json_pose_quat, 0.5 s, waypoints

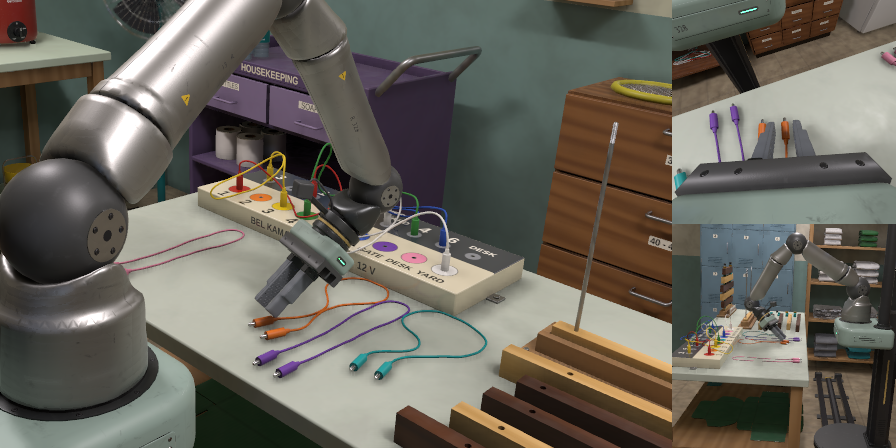R 402 93 36, -71 22 -67, 30 95 -1, 24. Camera -323 -643 573, 70 60 -37, 67 -74 6
{"arm": {"position": [0.402, 0.093, 0.036], "rotation": [0.401, -0.141, -0.903, -0.057], "gripper": 0.024}}

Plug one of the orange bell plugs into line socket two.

{"arm": {"position": [0.403, 0.094, 0.016], "rotation": [0.400, -0.141, -0.904, -0.057]}}
